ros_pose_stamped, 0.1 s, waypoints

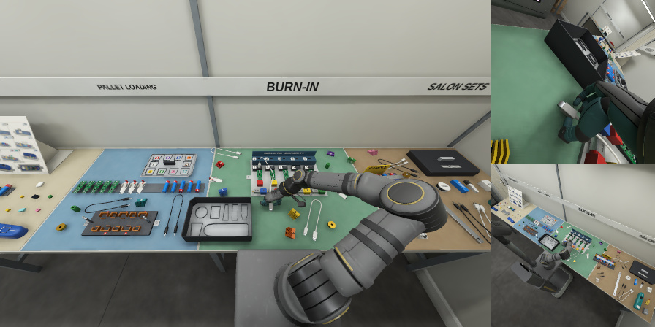R 381 44 5, 3 1 -100, -6 100 1, 16, tips 14 19 90, 14 59 92, 6 37 62. Base. Head 0 48. Camera 19 158 698, 67 0 -74, 0 -100 0
pose: {position: {x: 0.3809, y: 0.0441, z: 0.0049}, orientation: {x: -0.032, y: 0.999, z: 0.005, w: 0.015}}
gripper: {position: 0.0163}
thumb: {thumb_x: 0.0140, thumb_y: 0.0192, thumb_z: 0.0899}
index: {index_x: 0.0140, index_y: 0.0595, index_z: 0.0916}
middle: {middle_x: 0.0056, middle_y: 0.0367, middle_z: 0.0618}
base: {forward: 0.0000, left: 0.0000, turn_left: 0.000}
head: {pan: 0.000, tilt: 0.839}

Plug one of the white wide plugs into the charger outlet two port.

pose: {position: {x: 0.3849, y: 0.0431, z: 0.0465}, orientation: {x: -0.001, y: 0.999, z: 0.011, w: -0.042}}
gripper: {position: 0.0172}
thumb: {thumb_x: 0.0141, thumb_y: 0.0192, thumb_z: 0.0899}
index: {index_x: 0.0141, index_y: 0.0593, index_z: 0.0918}
middle: {middle_x: 0.0056, middle_y: 0.0367, middle_z: 0.0620}
base: {forward: 0.0001, left: -0.0001, turn_left: 0.000}
head: {pan: -0.008, tilt: 0.842}
